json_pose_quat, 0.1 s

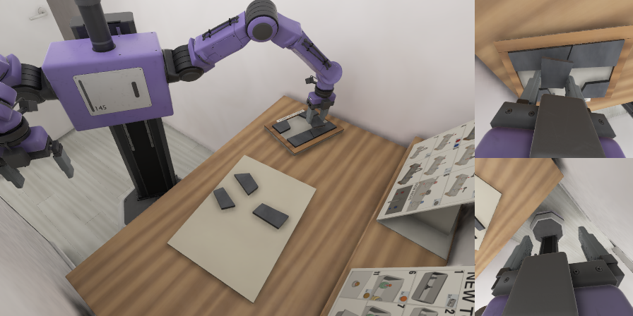R 446 -155 1073, 0 0 -100, 0 -100 0, 94. L 200 730 854, 0 0 -100, -2 -100 0, 50. Base. Camera 953 143 1564, -65 21 -73, 30 95 2
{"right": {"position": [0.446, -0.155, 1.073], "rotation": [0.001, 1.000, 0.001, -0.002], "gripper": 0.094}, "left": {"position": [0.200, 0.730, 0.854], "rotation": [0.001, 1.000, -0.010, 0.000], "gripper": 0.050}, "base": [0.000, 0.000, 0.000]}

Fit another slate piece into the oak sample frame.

{"left": {"position": [0.156, 0.776, 0.843], "rotation": [0.000, 0.997, 0.081, -0.001], "gripper": 0.040}, "base": [0.000, 0.000, -0.001]}
